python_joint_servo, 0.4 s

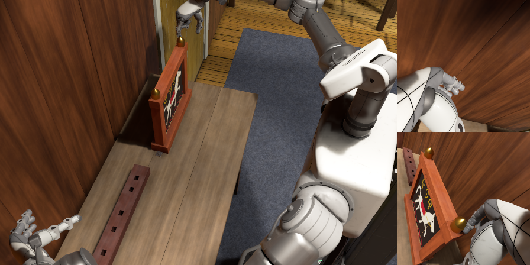R joints 57 75 -44 78 107 -68 -38, 700 -484 319, 2 -1 -100, 66 75 1, 40, tips 12 11 134, 16 87 136, 7 47 80, -11 44 71. L joints 31 52 27 104 86 -94 71, 619 434 488, 12 -91 -40, -92 -25 29, 104, tips 9 10 133, 25 -112 135, 7 -113 135, -11 -113 131. Torso joints 798. Base. Camera 153 692 1305, 25 -58 -78, -92 -40 0
right.servo_j([0.990, 1.303, -0.759, 1.358, 1.868, -1.179, -0.657])
right.gripper.move(0.040)
right.move_thumb(0.012, 0.011, 0.134)
right.move_index(0.016, 0.087, 0.136)
right.move_middle(0.007, 0.047, 0.080)
right.move_ring(-0.011, 0.044, 0.071)
left.servo_j([0.539, 0.910, 0.472, 1.817, 1.496, -1.638, 1.237])
left.gripper.move(0.104)
left.move_thumb(0.009, 0.010, 0.133)
left.move_index(0.025, -0.112, 0.135)
left.move_middle(0.007, -0.113, 0.135)
left.move_ring(-0.011, -0.113, 0.131)
torso.move(0.798)
base.move(0.000, 0.000, 0.000)

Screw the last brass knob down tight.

right.servo_j([1.074, 1.182, -0.755, 1.164, 1.886, -1.310, -0.823])
right.gripper.move(0.030)
right.move_thumb(0.012, 0.020, 0.134)
right.move_index(0.017, 0.078, 0.135)
right.move_middle(0.007, 0.047, 0.078)
right.move_ring(-0.011, 0.044, 0.069)
left.servo_j([0.540, 0.909, 0.469, 1.812, 1.495, -1.637, 1.234])
